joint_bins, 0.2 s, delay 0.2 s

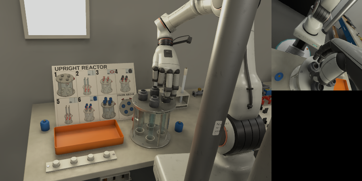R joints -10 14 101 -34 125 151, 434 81 240, 1 0 -100, -99 11 -1, 46, tips 20 33 176, 34 100 178, 8 100 178, -14 59 83, -31 58 76. Torso joints 494. Base. Camera -405 374 642, 89 -16 -42, -15 -99 7

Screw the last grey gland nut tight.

108 117 142 101 112 81 87 128 128 129 128 128 128 128 128 128 128 127 130 128 128 129 128 128 128 128
